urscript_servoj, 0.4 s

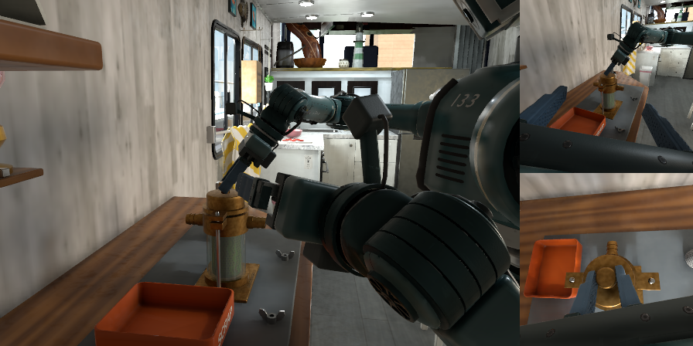R joints 91 36 -84 112 -119 76 60, 525 -76 1131, 58 18 -80, 31 -95 1, 27. L joints -11 30 46 136 -64 77 -52, 324 257 1208, 52 -85 -7, -83 -49 -26, 110. Torso joints 484. Base. Camera 258 666 1316, 25 -95 -20, -97 -25 0
servoj([1.5951, 0.6364, -1.4741, 1.9548, -2.0721, 1.3286, 1.0450]) # right
rq_move(192) # right
servoj([-0.1949, 0.5311, 0.8045, 2.3756, -1.1190, 1.3416, -0.9046]) # left
rq_move(0) # left
set_torso([0.484])
set_base([0.000, 0.000, 0.0000])

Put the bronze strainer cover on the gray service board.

servoj([1.6917, 0.7075, -1.4253, 1.9676, -1.9580, 1.3854, 1.0077]) # right
rq_move(255) # right
servoj([-0.1933, 0.5342, 0.8056, 2.3809, -1.1191, 1.3390, -0.8980]) # left
set_torso([0.483])
set_base([0.000, 0.000, -0.0001])
